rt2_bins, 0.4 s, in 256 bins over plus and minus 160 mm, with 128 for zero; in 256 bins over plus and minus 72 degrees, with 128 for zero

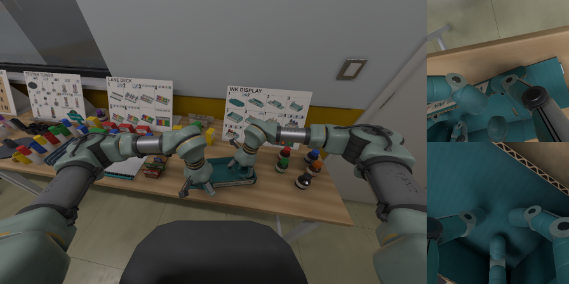R 483 -115 859, -2 17 -99, 13 -98 -17, 28, tips 0 -23 146, 19 10 146, -19 11 146. L 376 39 918, 1 -11 -99, -13 99 -11, 9, tips 0 0 147, 16 -10 108, -16 -10 109. Base. Head 0 44. Camera 104 0 1413, 72 0 -69, 0 -100 0

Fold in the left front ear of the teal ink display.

0 128 128 128 128 128 128 189 128 128 128 129 129 129 127 129 129 132 132 108 128 128 126 238 128 128 128 128 128 128 128 128 128 128 128 128 128 128
